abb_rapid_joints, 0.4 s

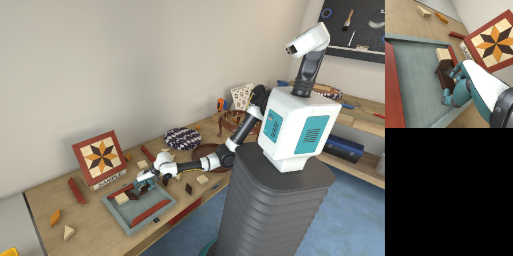R joints 19 -1 67 -14 -51 21, 556 -245 45, 0 0 -100, 96 -26 0, 19, tips 17 22 107, 17 69 108, 6 45 63, -10 42 56, -22 41 51. Torso joints 448. Base. Camera 561 581 884, -25 -84 -48, -97 25 7
MoveAbsJ [19.4,-1.3,66.6,-13.6,-50.5,20.7], vmax, fine, tool0;
g_MoveTo 19.4;
Set_thumb [17.2,22.5,107.2];
Set_index [17.1,69.0,107.8];
Set_middle [6.4,44.7,62.7];
Set_ring [-10.4,41.9,56.3];
Set_little [-21.8,41.5,51.1];
Set_torso [448.5];
Set_base [0.0,0.0,0.0];

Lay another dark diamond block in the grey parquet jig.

MoveAbsJ [19.8,-1.2,63.0,-14.2,-47.4,21.6], vmax, fine, tool0;
g_MoveTo 4.3;
Set_thumb [17.2,29.3,105.0];
Set_index [18.1,62.5,106.0];
Set_middle [6.4,44.2,62.9];
Set_ring [-10.1,41.7,56.5];
Set_little [-21.1,40.6,51.6];
